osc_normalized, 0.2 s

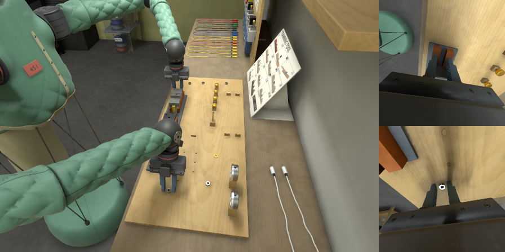R 709 -307 27, 0 -31 -95, 100 1 0, 25. L 643 228 65, 0 0 -100, 100 2 0, 23. Base. Camera 866 -743 720, -13 73 -67, 99 15 -3

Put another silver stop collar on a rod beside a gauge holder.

[0.000, 0.000, -0.003, 0.000, 0.000, 0.000, 0.89, 0.000, 0.000, 0.000, 0.000, 0.000, 0.000, 0.58, 0.000, 0.000, 0.000]
